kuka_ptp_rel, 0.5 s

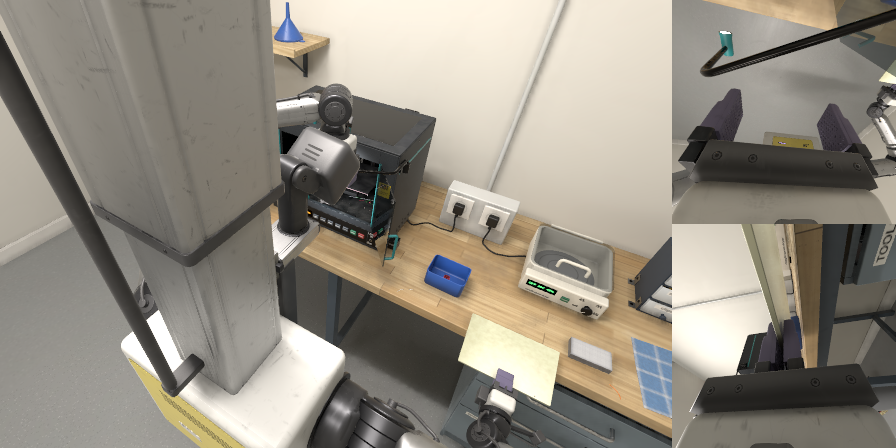R joints 28 87 -76 124 -63 -57 44, 430 -431 30, 100 2 -1, -1 0 -100, 5. L joints 128 29 -97 88 123 -102 61, 487 123 400, 0 0 -100, 0 -100 0, 94. Torso joints 222. Base. Camera -183 -264 897, 66 37 -65, 52 -86 5

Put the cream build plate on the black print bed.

R: PTP_REL {A1 -5.82, A2 5.00, A3 -4.63, A4 6.32, A5 -6.10, A6 -9.59, A7 2.02}
R: GRIP(0.2)
L: PTP_REL {A1 1.93, A2 -1.22, A3 -0.07, A4 -3.22, A5 1.49, A6 -2.04, A7 -1.35}
SET_torso({t1 0.9})
